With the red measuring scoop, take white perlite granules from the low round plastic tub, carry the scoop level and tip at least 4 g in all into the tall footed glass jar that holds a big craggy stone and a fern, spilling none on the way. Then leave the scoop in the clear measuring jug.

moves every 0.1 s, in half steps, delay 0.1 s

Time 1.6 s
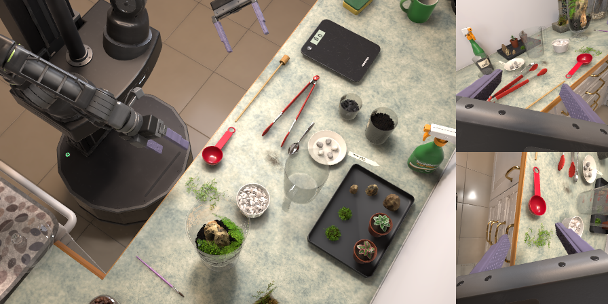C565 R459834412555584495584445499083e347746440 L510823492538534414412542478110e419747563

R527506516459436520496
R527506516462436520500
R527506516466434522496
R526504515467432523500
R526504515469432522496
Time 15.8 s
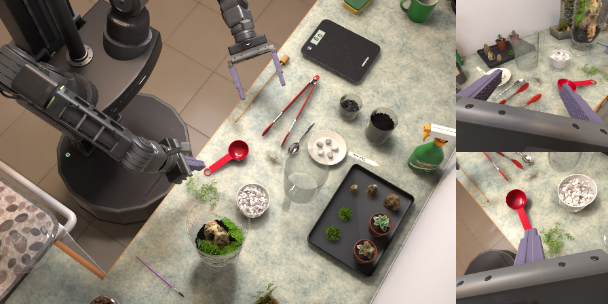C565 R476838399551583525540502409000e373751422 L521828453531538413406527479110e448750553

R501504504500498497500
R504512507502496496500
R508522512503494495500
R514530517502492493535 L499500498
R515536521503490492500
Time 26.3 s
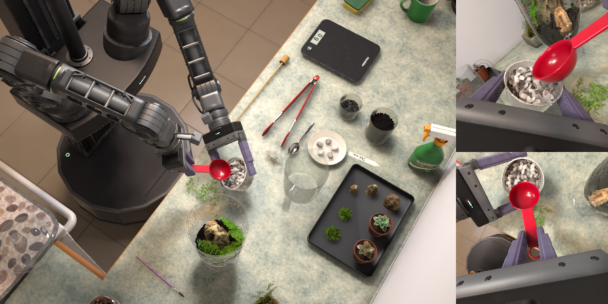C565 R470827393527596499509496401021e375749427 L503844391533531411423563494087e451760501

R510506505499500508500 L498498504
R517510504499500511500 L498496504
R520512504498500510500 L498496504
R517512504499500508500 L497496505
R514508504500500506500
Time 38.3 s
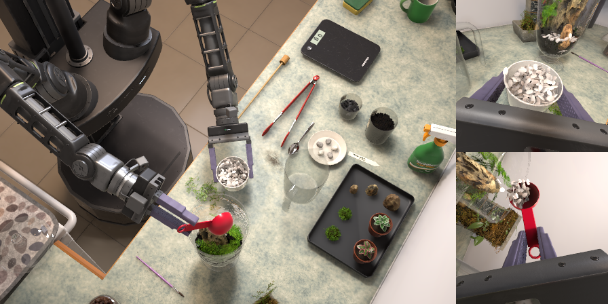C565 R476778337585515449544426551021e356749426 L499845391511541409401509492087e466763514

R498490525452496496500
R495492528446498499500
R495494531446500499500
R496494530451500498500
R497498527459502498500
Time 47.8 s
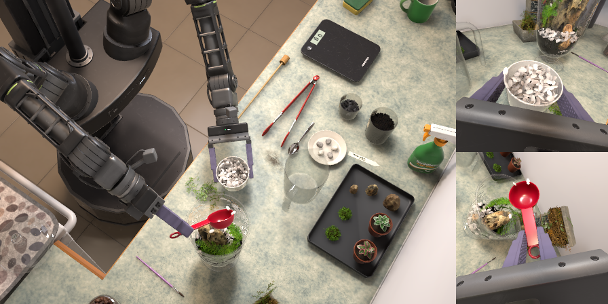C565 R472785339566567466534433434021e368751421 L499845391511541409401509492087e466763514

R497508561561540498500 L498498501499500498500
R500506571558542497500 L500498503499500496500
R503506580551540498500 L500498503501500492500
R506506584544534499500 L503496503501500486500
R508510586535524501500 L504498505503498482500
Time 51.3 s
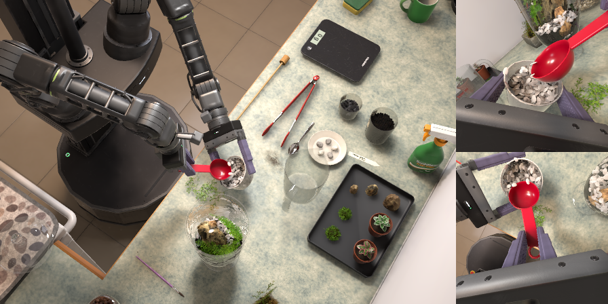C565 R470827393526597498509496401021e374750425 L502844392533532411422563494087e451759502

hold
hold
hold
hold
hold
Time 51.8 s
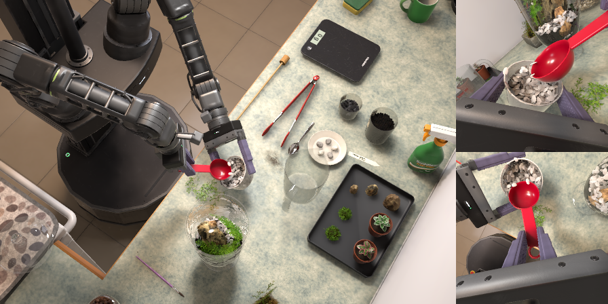C565 R470827393526597498509496401021e374750425 L502844392533532411422563494087e451759502

hold
hold
hold
hold
hold
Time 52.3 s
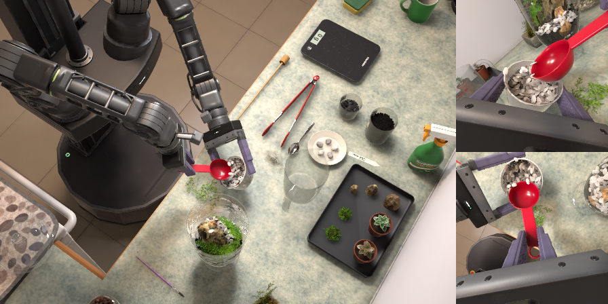C565 R470827393526597498509496401021e374750425 L502844392533532411422563494087e451759502

hold
hold
hold
hold
hold
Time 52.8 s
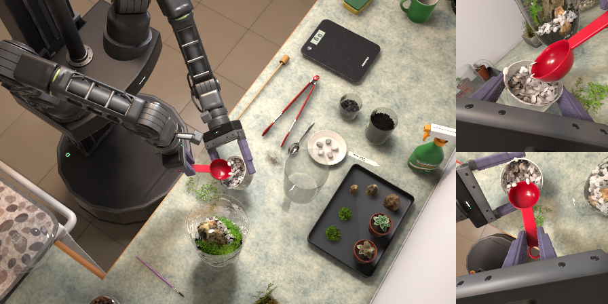C565 R470827393526597498509496401021e374750425 L502844392533532411422563494087e451759502

hold
hold
hold
hold
hold
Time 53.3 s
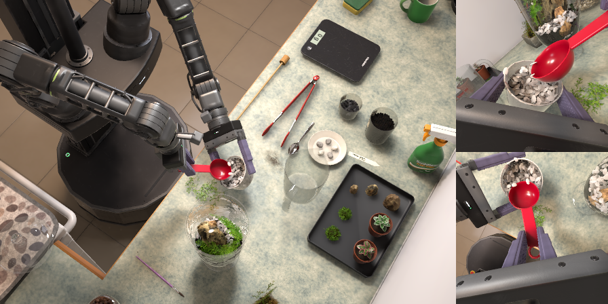C565 R470827393526597498509496401021e374750425 L502844392533532411422563494087e451759502

hold
hold
hold
hold
hold
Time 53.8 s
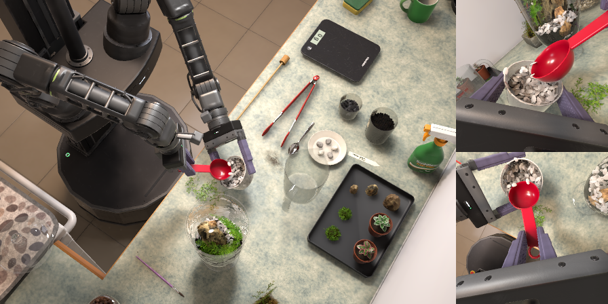C565 R470827393526597498509496401021e374750425 L502844392533532411422563494087e451759502

hold
hold
hold
hold
hold
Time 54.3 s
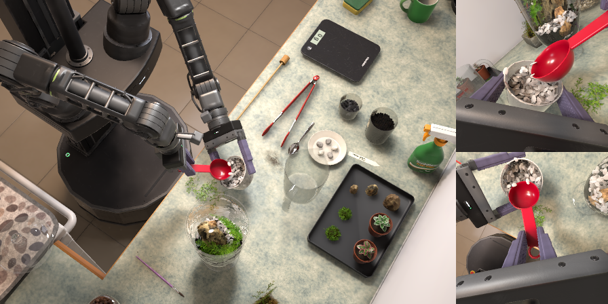C565 R470827393526597498509496401021e374750425 L502844392533532411422563494087e451759502

hold
hold
hold
hold
R504502502500500503500
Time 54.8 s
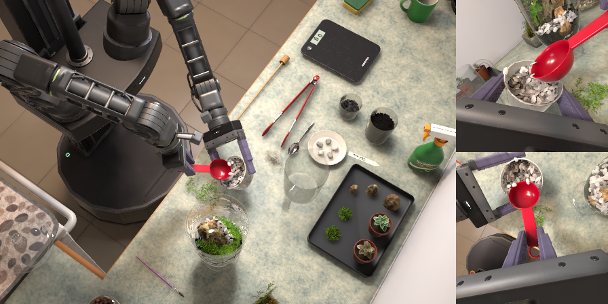C565 R470827393526597498509496401021e374750425 L502844392533532411422563494087e451759502

R508506503500500506500
R514510504499500508500
R518512503499500511500
R520514504499500511500
R518512506498502510500
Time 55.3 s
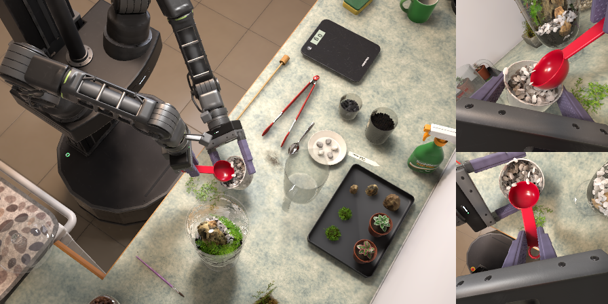C565 R473829393520598499510497401021e381752424 L502844392533532411422563494087e451759502

R514508504498502507500
R513506502
R510506502
R510506502
R511506504498498501500
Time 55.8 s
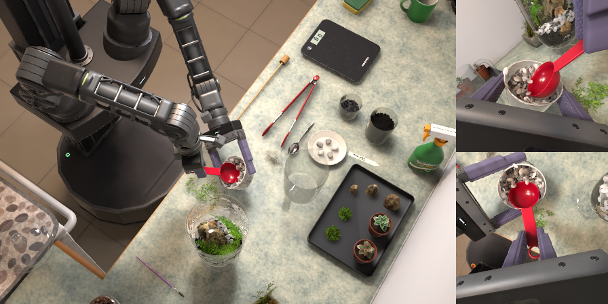C565 R477832393514599498509496400021e389755423 L502844392533532411422563494087e451759502

R511504504
R510504505500500500500
R508506503500500497500
R508506503501500492500
R508506503502500487500 L494494500498500501500
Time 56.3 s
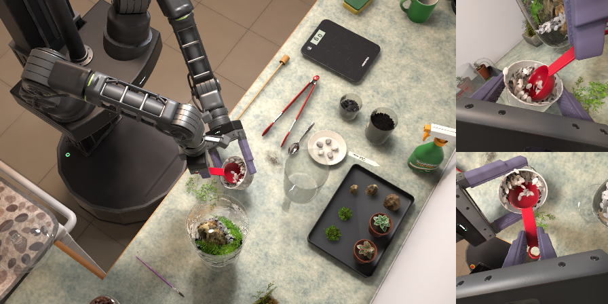C565 R480833393515599498510496401021e390755423 L503844392533532411422563494087e451759501

R508508503503500485500
R510510502503500482500 L492494499497502503500
R505514503502500477500
R504516505502500472500
R501518504504500468500
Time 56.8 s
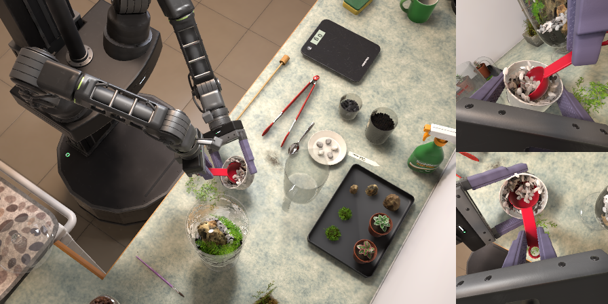C565 R481836393531595499509496400021e381752423 L503844392533532411421562493087e451759502

R501520504503500466500
R500520503503500466500
R500518503505498466500
R498516504505498466500
R497514503504500468500
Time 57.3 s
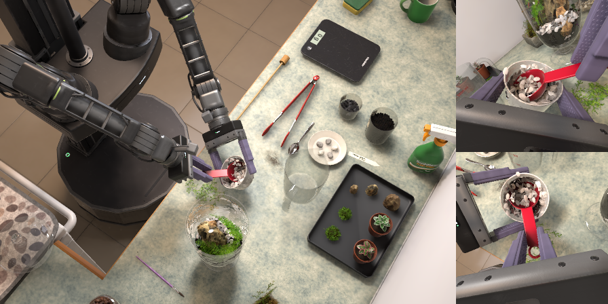C565 R481841394559581502508497400021e369751421 L502844392533532411421562493087e451759502

R496510501502500472500 L496498501501500502500
R493504501502500477500 L496500501500500503500
R490498501501500486500 L497500503498500504500
R489494499499500490500 L498500504500500506500
R487490500499500493500 L500498503499500508500
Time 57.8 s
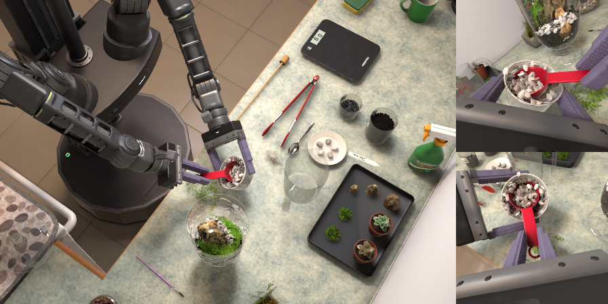C565 R479843393574567503507497400021e363752420 L502844392532532411420560493087e452759502

R489490502 L498498501499500511500
R491490502502500499500 L497500503499500517500
R496488501 L497500503499500520500
R496488501 L494502502497502521500
R497488503 L494500502498502523500
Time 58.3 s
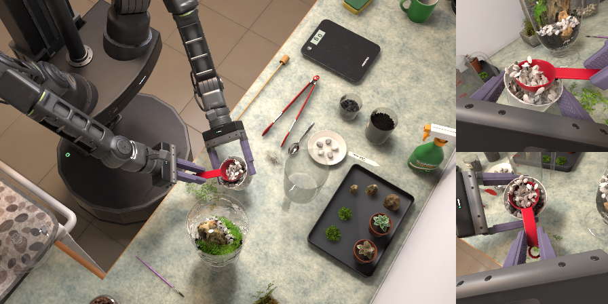C565 R477841393576565503506497400021e361751422 L501844392527536411412547493087e456760506

R497488503 L494500502498500523500
R500490503 L494500502497500524500
R503492503 L494500502497500524500
R504494502 L494500502498500523500
R503492503498500501500 L494498502498500523500
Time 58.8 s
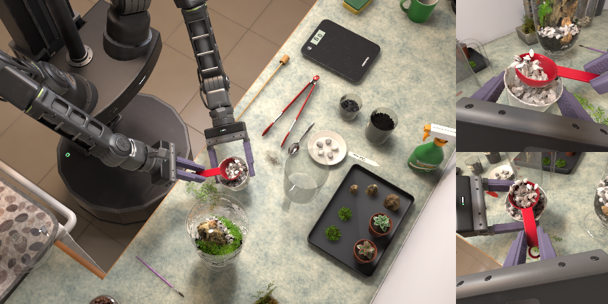C565 R478839393576565503506497400021e361750422 L500845392519539410404526492087e462761511

R503490503498500504500 L496498501497500521500
R501486504499498511500 L496498501497502515500
R497484503499498517500 L496500501498502510500
R496480501499500520500 L497500503500500506500
R496478501497502521500 L497498503500500506500
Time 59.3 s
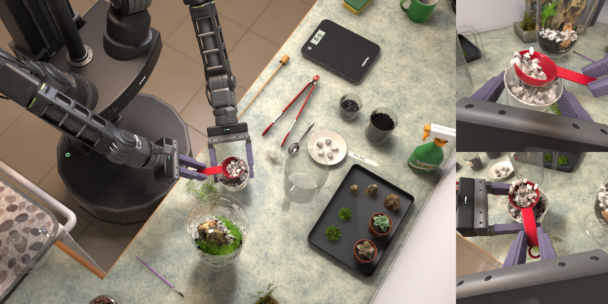C565 R478836393570571503508497400021e361750423 L499845391512540409401512492087e466763513

R496482501497502518500
R498488501499500514500 L498498501500500503500
R498494501499500508500
R498498501
hold
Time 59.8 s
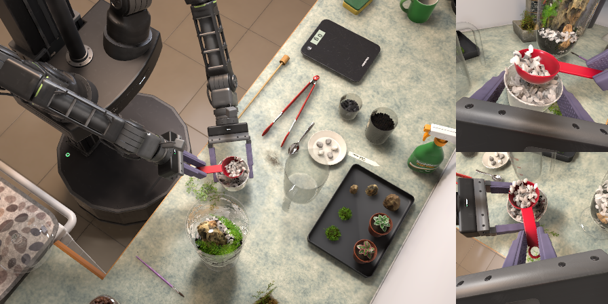C565 R478832393559581502508497400021e364750424 L499845391511541409401509492087e466763514

hold
hold
hold
hold
hold
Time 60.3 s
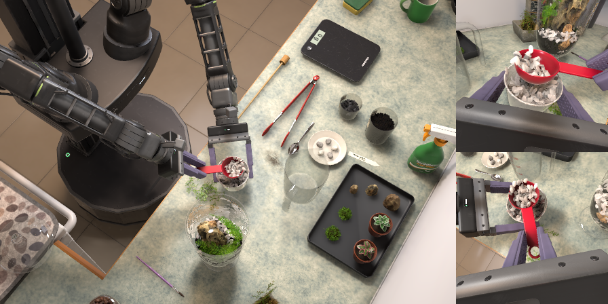C565 R478832393559581502507497400021e364750424 L499845391511541409401509492087e466763514

hold
hold
hold
hold
hold
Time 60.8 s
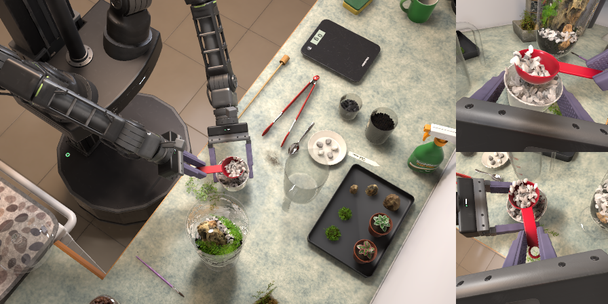C565 R478832393559581502507497400021e364750424 L499845391511541409401509492087e466763514

hold
hold
hold
hold
hold
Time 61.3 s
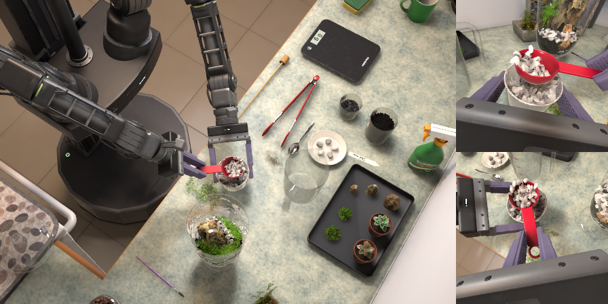C565 R478832393559581502507497400021e364750424 L499845391511541409401509492087e466763514

hold
hold
hold
hold
hold
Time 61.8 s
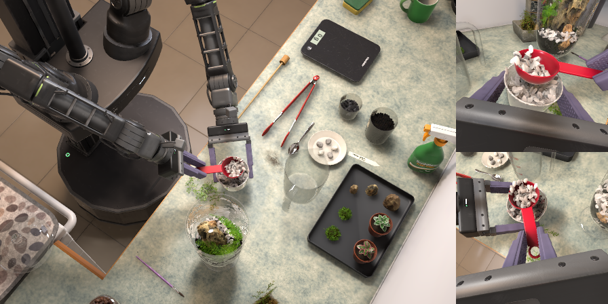C565 R478832393559581502507497400021e364750424 L499845391511541409401509492087e466763514

hold
hold
hold
hold
hold
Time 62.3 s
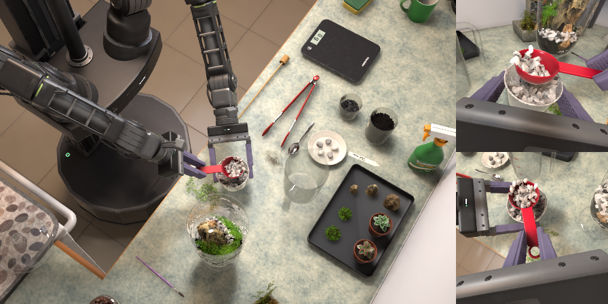C565 R478832393559581502507497400021e364750424 L499845391511541409401509492087e466763514

hold
hold
hold
hold
hold
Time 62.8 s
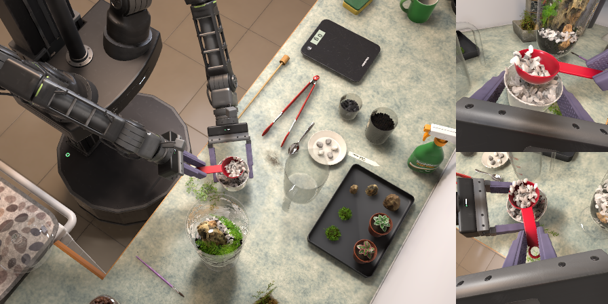C565 R478832393559581502507497400021e364750424 L499845391511541409401509492087e466763514

hold
hold
hold
hold
hold
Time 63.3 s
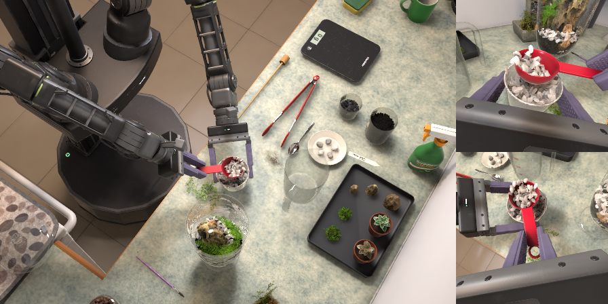C565 R478832393559581502507497400021e364750424 L499845391511541409401509492087e466763514

hold
hold
hold
hold
hold
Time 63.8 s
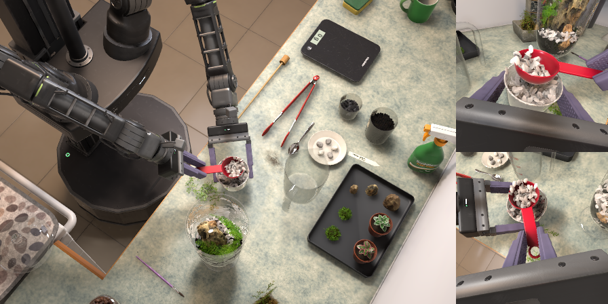C565 R478832393559581502507497400021e364750424 L499845391511541409401509492087e466763514

hold
hold
hold
hold
hold
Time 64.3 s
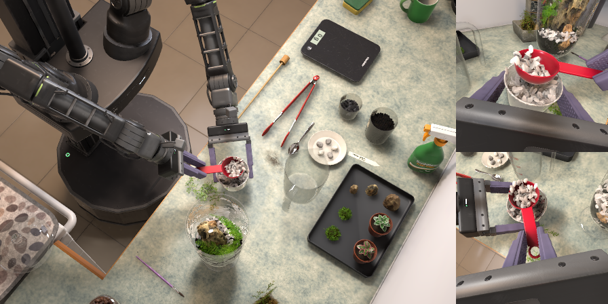C565 R478832393559581502507497400021e364750424 L499845391511541409401509492087e466763514

hold
hold
hold
hold
hold
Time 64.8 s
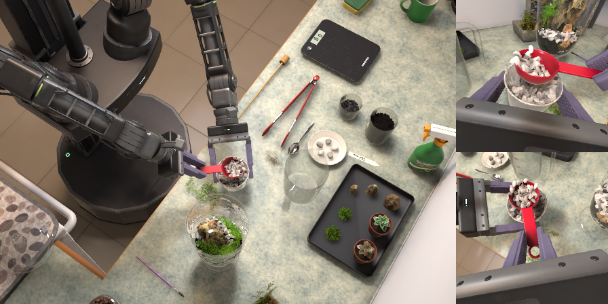C565 R478832393559581502507497400021e364750424 L499845391511541409401509492087e466763514

hold
hold
hold
hold
hold
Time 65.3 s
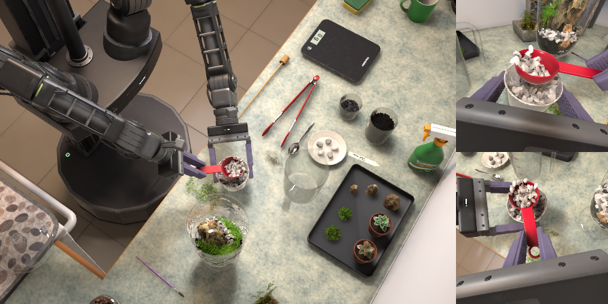C565 R478832393559581502507497400021e364750424 L499845391511541409401509492087e466763514

hold
hold
hold
hold
hold
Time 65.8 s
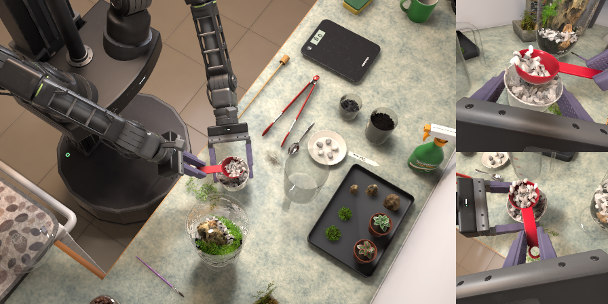C565 R478832393559581502507497400021e364750424 L499845391511541409401509492087e466763514

hold
hold
hold
hold
hold
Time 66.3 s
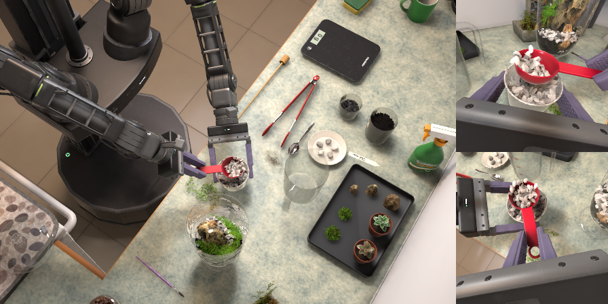C565 R478832393559581502507497400021e364750424 L499845391511541409401509492087e466763514

hold
hold
hold
hold
hold
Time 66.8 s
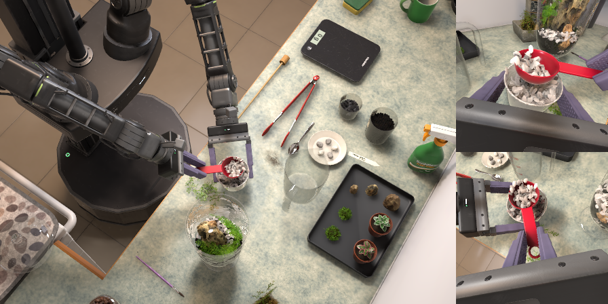C565 R478832393559581502507497400021e364750424 L499845391511541409401509492087e466763514

hold
hold
hold
hold
hold
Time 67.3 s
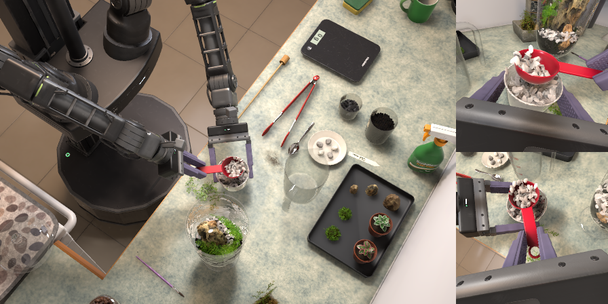C565 R478832393559581502507497400021e364750424 L499845391511541409401509492087e466763514

hold
hold
hold
hold
hold
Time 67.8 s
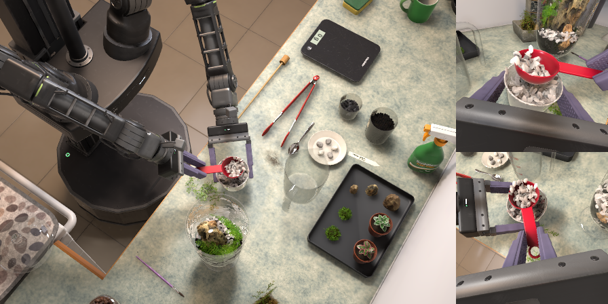C565 R478832393559581502507497400021e364750424 L499845391511541409401509492087e466763514

hold
hold
hold
hold
hold
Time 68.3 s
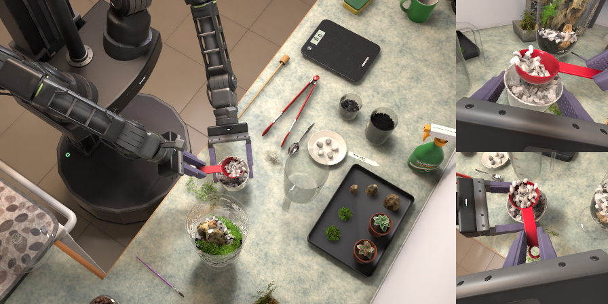C565 R478832393559581502507497400021e364750424 L499845391511541409401509492087e466763514

hold
hold
hold
hold
hold
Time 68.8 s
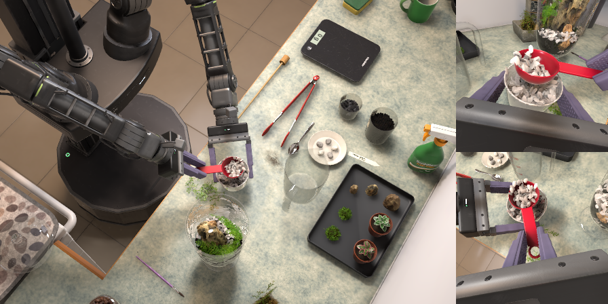C565 R478832393559581502507497400021e364750424 L499845391511541409401509492087e466763514

hold
hold
hold
hold
hold
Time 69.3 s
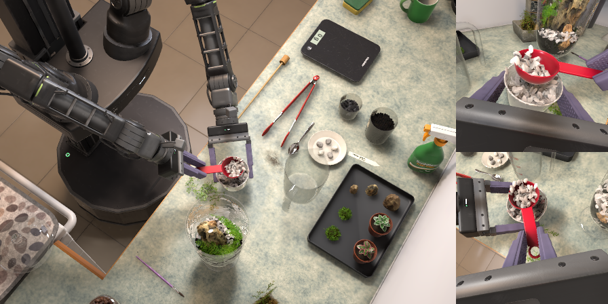C565 R478832393559581502507497400021e364750424 L499845391511541409401509492087e466763514

hold
hold
hold
hold
hold
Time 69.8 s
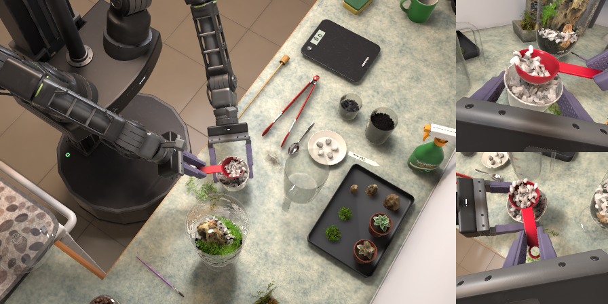C565 R478832393559581502507497400021e364750424 L499845391511541409401509492087e466763514

hold
hold
hold
hold
hold
